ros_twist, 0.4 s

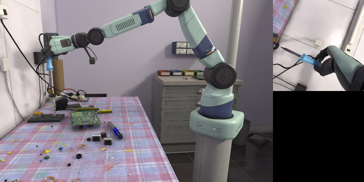R 516 -610 310, 8 -93 -36, 100 9 0, 13, tips 15 30 124, 23 59 125, 5 58 125, -10 43 56, -22 42 51. Camera 967 258 347, -76 -61 -22, -62 78 1

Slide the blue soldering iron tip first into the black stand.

twist: {linear: {x: 0.000, y: 0.000, z: -0.123}, angular: {x: 0.00, y: 0.00, z: 0.00}}
gripper: {position: 0.000}
thumb: {thumb_x: 0.000, thumb_y: 0.000, thumb_z: 0.000}
index: {index_x: 0.000, index_y: 0.000, index_z: 0.000}
middle: {middle_x: 0.000, middle_y: 0.000, middle_z: 0.000}
ring: {ring_x: 0.000, ring_y: 0.000, ring_z: 0.000}
little: {little_x: 0.000, little_y: 0.000, little_z: 0.000}
